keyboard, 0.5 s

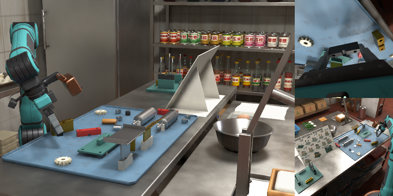R -308 414 1253, 37 91 17, -42 1 91, 89. Base. Camera 495, 0 25 97, 100 0 0

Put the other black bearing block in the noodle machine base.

> d59 r24 w124 k1 q5 x10
